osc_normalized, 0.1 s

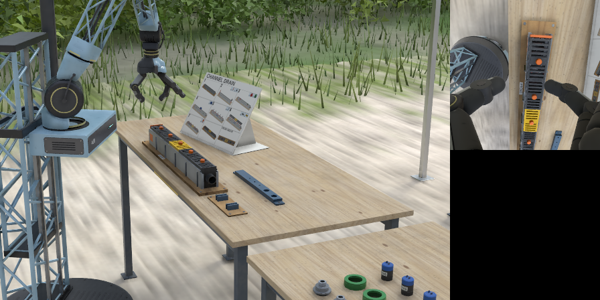R 249 491 224, -3 3 -100, 85 52 -1, 60, tips 0 -43 166, 30 124 157, 0 41 169, -30 124 157. Base. Camera 989 -2410 925, -14 94 -30, 99 15 0

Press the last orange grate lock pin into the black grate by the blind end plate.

done
